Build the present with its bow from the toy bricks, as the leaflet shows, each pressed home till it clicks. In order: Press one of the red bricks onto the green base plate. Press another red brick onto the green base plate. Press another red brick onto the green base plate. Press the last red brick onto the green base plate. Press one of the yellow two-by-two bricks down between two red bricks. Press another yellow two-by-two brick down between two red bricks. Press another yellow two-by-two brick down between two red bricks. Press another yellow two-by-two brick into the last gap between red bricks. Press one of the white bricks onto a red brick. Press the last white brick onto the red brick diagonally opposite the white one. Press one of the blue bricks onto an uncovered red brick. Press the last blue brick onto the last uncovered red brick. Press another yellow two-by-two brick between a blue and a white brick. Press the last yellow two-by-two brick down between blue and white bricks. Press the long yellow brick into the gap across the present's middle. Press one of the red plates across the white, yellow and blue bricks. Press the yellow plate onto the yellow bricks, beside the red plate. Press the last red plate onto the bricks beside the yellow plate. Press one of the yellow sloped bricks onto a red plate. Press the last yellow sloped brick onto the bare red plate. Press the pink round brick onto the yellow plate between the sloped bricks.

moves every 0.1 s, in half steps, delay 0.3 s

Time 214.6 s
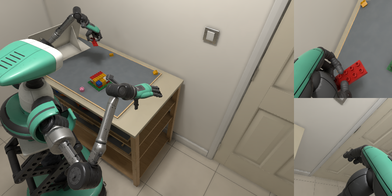C546 R504682423522596516578472556096t515488623i521606624m504606625r487607622l472604602e449690336 L415705571482598499405482473008t518469607i518438609m506455563r490457556l478458551e336704556

L525572427496556490500
L523580431493556488500
L523584431493556486500
L525584433493556486500e501554484
L523582437491552488500
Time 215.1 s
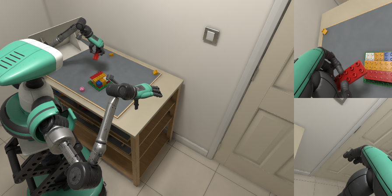C546 R504682423522596516578473556096t515488623i521606624m504606625r487607622l472604602e449690336 L421717552485599504403485518008t518469607i518438609m506455563r490457556l478458551e335710555

L522578443492546490500
L516566455494536494500
L511552468496528496500
L505534484496516496500
L502520494498506498500
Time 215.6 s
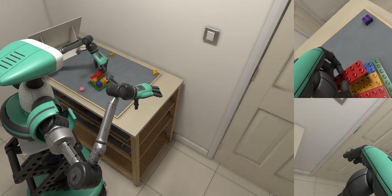C546 R504682423522596516578472556096t515488623i521606624m504606625r487607622l472604602e449690336 L429740534498600502424498565008t518469607i518438609m506455563r490457556l478458551e336724550

hold
Li502511493
hold
hold
L498500502498498498500
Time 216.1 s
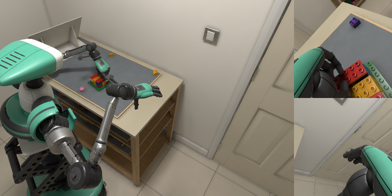C546 R504682423522596516578472556096t515488623i521606624m504606625r487607622l472604602e449690336 L430747531500600500431500572008t518469607i518438609m506455563r490457556l478458551e337727549

L496502504
L496502504498498498500
L496502504498498498500
L498504502
L500506500
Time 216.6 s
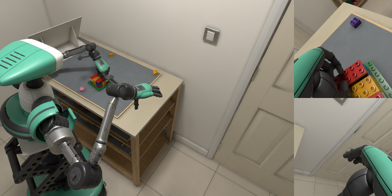C546 R504682423522596516578472556096t515488623i521606624m504606625r487607622l472604602e449690336 L429747531501600499430501571008t518470607i518439609m506455563r490457556l478458551e336727549

L500506500
L500506500
L500508500
L500510500
L498512500
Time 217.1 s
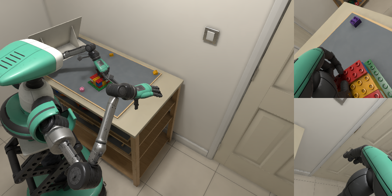C546 R504682423522596516578472556096t515488623i521606624m504606625r487607622l472604602e449690336 L429748531502600498429503571008t518470607i518438609m506455563r490457556l478458551e335727549

L498514500
L500514498
hold
hold
L500504498t500495499i501506498
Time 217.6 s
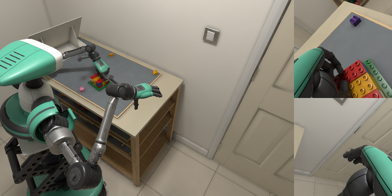C546 R504682423522596516578472556096t515488623i521606624m504606625r487607622l472604602e449690336 L429749531502600498429503571008t518469606i518438608m506455563r490457556l478458551e334727549

L500496498t500500501i500501500
L500496498t500501500i500499500
L500494500t500502500i500498500
L498492500t500502499i500497500
L498490500m500501503r500501502l500501501
L500492500m500501506r500501504l501503503
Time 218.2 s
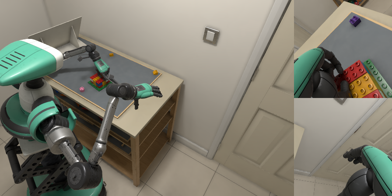C546 R504682423522596516578473556096t515488623i521606624m504606625r487607622l472604602e449690336 L429749531502600498429503571009t518470607i518437608m506455563r490457556l478458551e335727549

Lm500500506r500503505l501502505
Lm500500506r500501506l500501503
Lt500498501i500503500m500500506r500501506l500500505
Lt500495501i500505500
Li501505500
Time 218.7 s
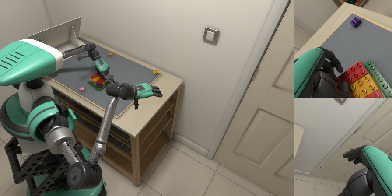C546 R504682423522596516578472556096t515488623i521606624m504606625r487607622l472604602e449690336 L429747531502600498429502571011t518472606i518435608m506456569r490460561l479461555e335727549

Li501505500
Lt500498500i501505500
Li500505500
Lt500497500i500505500
Lt500497499i500505499
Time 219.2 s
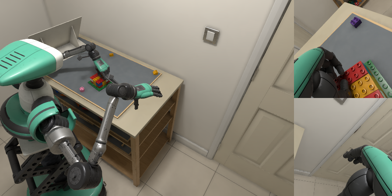C546 R504682423522596516578472556096t515488623i521606624m504606625r487607622l472604602e449690336 L429747531502600498429503571003t518467607i519441608m506456574r490460566l478461559e335727549

L500500500t500497499
Lt500497500
Lt500497500i500501500
Lt500496500i500501500
Lt500495500
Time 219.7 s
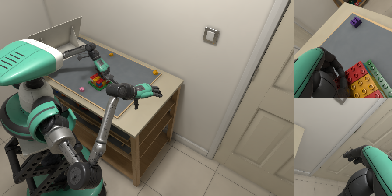C546 R504682423522596516578472556096t515488623i521606624m504606625r487607622l472604602e449690336 L429747531502600498429503571000t518463606i519448608m506456574r490460566l478461559e335727549

L500500500t500498499i500502499
Lt500498498i500504498m500500498r500500498l501499498
Li501504498m500500497r500500497
L500500500m500500497r500500497l500500497
Lm500500497r500500497l500500498
L500502500r500499498
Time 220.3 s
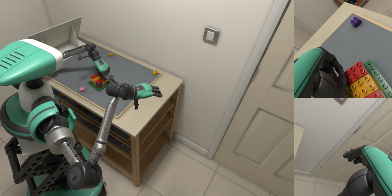C546 R504682423522596516578472556096t515488623i521606624m504606625r487607622l472604602e449690336 L429748531502600498429503571000t517460606i519449608m507456572r490460564l479460558e335727549

L500508500m500500498
L500514500r500499499l500500499
L500516500i500502499
L498522500t501495498i501504499
L498528500t502490495i502508496
L498536500t502486493i502512493m500500498r500499498l500499498
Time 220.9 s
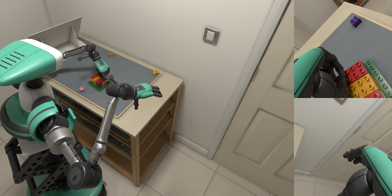C546 R504682423522596516578472556096t515488623i521606624m504606625r487607622l472604602e449690336 L429748531502600498429503571000t517460606i520450607m507456569r490459561l479460555e335727549

L498540502m500500497r500500497l501499498
L498542502m500500497r500499497l501499498
L498544502m500500497l500499498
Lm500499498r499499498
Lm500499498
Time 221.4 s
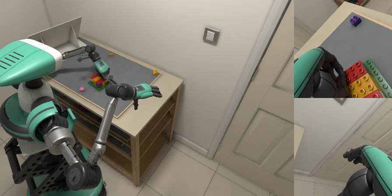C546 R503682423523596516578472556096t515488623i521606624m504606625r487607622l472604602e449690336 L429749531503600498429504571000t517460605i520450606m507456567r490458559l478459553e334728548

hold
hold
L498544502
L498546502
hold
Lr500499499
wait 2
L498526502
L498506502t502487495i502511495
L498492500t502493498i501505498m500501502r500501502l500500501
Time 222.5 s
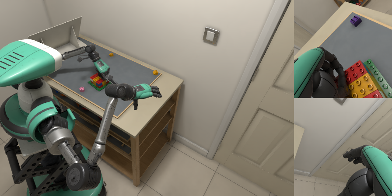C546 R503682422523596516578472556096t515488623i521606624m504606625r487607622l472604602e449690336 L430750531504600498429505571000t517460604i520450605m507455563r490457556l478458551e334728548

L498480500t501505500i499492500m500501506r500501504l501503503
L500472500t500513501i498483501m500502508r500503507l501502507
L500474500t499513502i497484502m500501508r500502507
L500480500t499510502m499500506l500500504
L500482500t500504500i499497500
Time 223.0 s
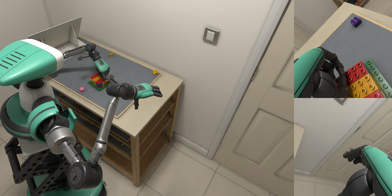C546 R504682423522596516578472556096t515488623i521606624m504606625r487607622l472604602e449690336 L429747532502600498429503571000t518462605i520445606m507456567r490458559l478460553e335727549

L500488500m500499501r500500502l500500501
hold
hold
Lt500497500i500503500
L500500500t500495500i500505500
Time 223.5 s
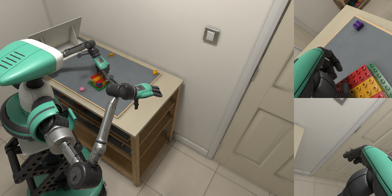C546 R504682423522596516578472556096t515488623i521606624m504606625r487607622l472604602e449690336 L429742531502600498429503571014t517474606i517432608m506456574r490460566l478461559e337726550

hold
Li500505500
Li500505500
Lt500499500i500505500
Lt500498500i500505500
Lt500497500i500505500
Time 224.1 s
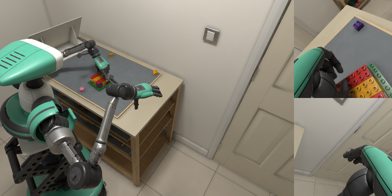C546 R504682423522596516578472556096t515488623i521606624m504606625r487607622l472604602e449690336 L429742531502600498429503571007t517469606i518438608m506456574r490460566l478461559e337726550

Lt500496500i500505500
Lt500496500i501505500
Lt500497500i500504500
Lt500497500i500503499
Lt500497500
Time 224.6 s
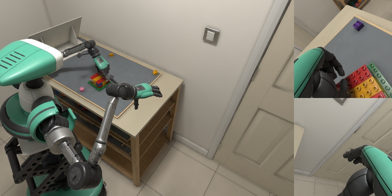C546 R504682423522596516578472556096t515488623i521606624m504606625r487607622l472604602e449690336 L429742531502600498429503571000t517465606i519446608m506456574r490460566l478461559e337726550

Lt500496500
Lt500495500i500501500
Lt500499499i500502499
Lt501498498i501503498m500500498r500500498l501500498
Lm500500497r500500497
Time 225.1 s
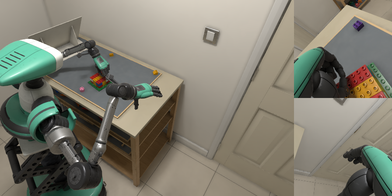C546 R504682423522596516578472556096t515488623i521606624m504606625r487607622l472604602e449690336 L429742531502600498429502571000t517460607i519448608m506456574r490460566l478461559e337726550

L498506500m500500497r500500497l501500497
L498512502t500498499i500503499m500500497r500500497
L496522504m500500497r500499498l500499498
L496528504r500499498
L496522502
L498514500
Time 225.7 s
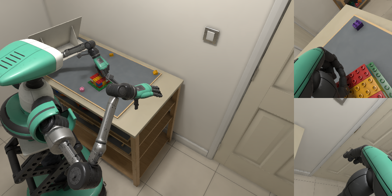C546 R504682423522596516578472556096t515488623i521606624m504606625r487607622l472604602e449690336 L429744532502600498429503571000t518460606i519449608m507456570r490460562l479461556e336726549

L500512500i500502499
L500516500
L500516500
L500520500
L500526500t501496499i501505497
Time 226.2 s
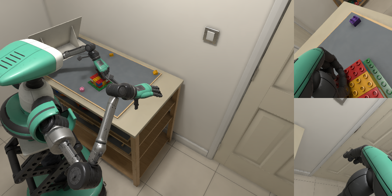C546 R504682423522596516578472556096t515488623i521606624m504606625r487607622l472604602e449690336 L428749532502600498429503571000t517460606i519449608m507456568r490459561l479460555e334727549

L500530500t501495499i501506497
L500530500498500502500t501494499i501507497
Li501507497m500500499
Lt501493499i501508496r500499499l500500499
Li502508496m500500499
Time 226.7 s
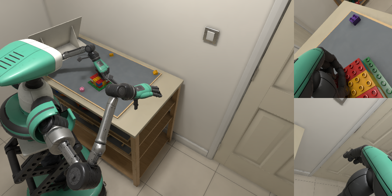C546 R503682423523596516578472556096t515488623i521606624m504606625r487607622l472604602e449690336 L429750532503600498429503571000t517460604i519449607m507456568r490459561l479460555e333728548

L498528498t501492498m500500499r500499498
L498516498
L500502500m500500499
L500492500t501497500i500502498m500500501r500501501l501500501
L500482498t501507501i499491500m500501503r500500502l501501503
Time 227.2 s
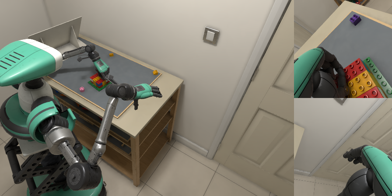C546 R504682423523596516578472556096t515488623i521606624m504606625r487607622l472604602e449690336 L429750532503600498429504570000t517460603i519449606m507456567r490458560l478460554e333728548

L498476498t500513502i498484501m500502505r500503504l501502503
L498478498t500514503i498485501r500503504l500502503
L500480500m500500502r500501503l500500502
L500482500t500504500m499498503
Lt500501499r500499501l500499501
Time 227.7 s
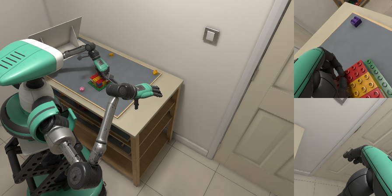C546 R504682423522596516578472556096t515488623i521606624m504606625r487607622l472604602e449690336 L429747532502600498429503571001t518466605i518441607m507457570r490459562l479461556e335727549

L500496500m500499502r500499501l500500501
Lr500500501
Lr500500501
hold
hold
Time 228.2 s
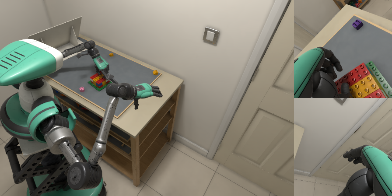C546 R504682423522596516578472556096t515488623i521606624m504606625r487607622l472604602e449690336 L429743532502600498429503571015t517474606i517432608m506456574r490460565l479461559e335726549

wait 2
L502500500
hold
L500500500
hold
Lt500501501i500499502
Lt501506509i500491511m499499512
Lt500519517i501477517m498487534
Lt499530515i505469513m499457546
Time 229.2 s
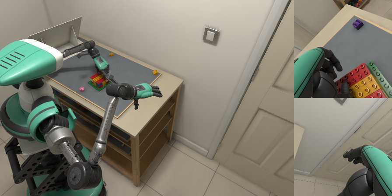C546 R504682423522596516578472556096t515488623i521606624m504606625r487607622l472604602e449690336 L429743532502600498429503571015t517474606i517432608m506456574r490460566l479461559e336726549

Lt500530507i506478505m501443535
Lt498517500i505491500m502460514
Lt498508498i503495498m501476501
Li501497499
hold
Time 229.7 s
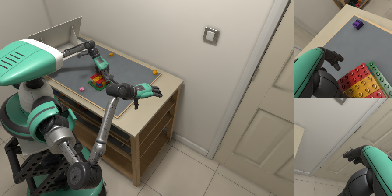C546 R504682423522596516578472556096t515488623i521606624m504606625r487607622l472604602e449690336 L429744532502600498429503571090t517508624i522398625m505408626r490460566l479461559e336726549

Li500497499
hold
hold
L500492500
L500484502
L500478510500496500500
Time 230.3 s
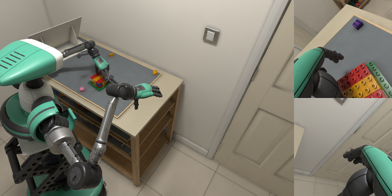C546 R504682423522596516578472556096t515488623i521606624m504606625r487607622l472604602e449690336 L429744532502600498429503571096t515512623i524394624m506393625r490460566l479461559e336726549

L501476522500490500500t500491502i500503501m500504500
L502476542500484500500t500485501i500509501m500510500
L503482562500478500500t500484501i500511501m500513500
L504494580500470502500t500488500i500511500m500513500
L504502592502464502500t500488500i500511500m500512500
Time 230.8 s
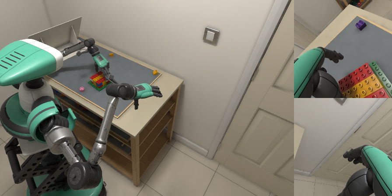C546 R504682423522596516578472556096t515488623i521606624m504606625r487607622l472604602e449690336 L429739535502600498426503567096t515507624i524396625m506396625r490460566l479461559e336724550

L504504596502464500500t500488500i500511500m500512500
L506504596502464500500t500495500i500511500m500512500
L506504596502464500500t500497500i500510500m500505500
L506506594502462500500t500498500i500504500m500505500e504486506
L506506594502462500500t500497500i500503500e508486506
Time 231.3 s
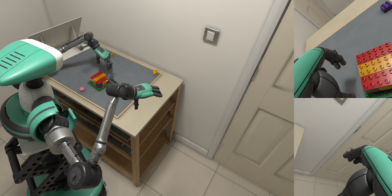C546 R504682423522596516578472556096t515488623i521606624m504606625r487607622l472604602e449690336 L430738555502600498411502546058t515488624i523414626m506415625r490460566l479461559e335722551

L504504596502464502500t500499500i500502500m500501500
L504504596502464502500t500490499i500507499m500504499r500499498l500499499
L506506594502464500500t500497500i500502500m500501500r499500500l501500500
L506506594502462500500t500501500i500499500r500500501l500500501
L506506594502462500500l500500501
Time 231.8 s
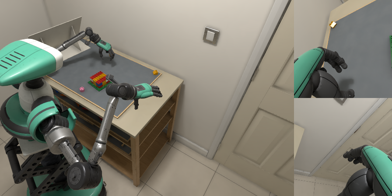C546 R504682423522596516578472556096t515488623i521606624m504606625r487607622l472604602e449690336 L432739583501600499401501511044t515483624i523424626m506423625r490460566l479461559e339718553

L506506592502466502500
L506510582502468502500i500499500
L505510566502474500500
L504512548502480500500
L503510528
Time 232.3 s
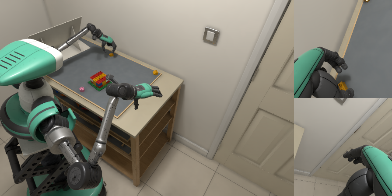C546 R504682423522596516578472556096t515488623i521606624m504606625r487607622l472604602e449690336 L433741606500600499402500481042t515482624i523425625m506425625r490460566l478461560e347715553

L503508514502496500500
L500504504502498500500
hold
hold
L500502500
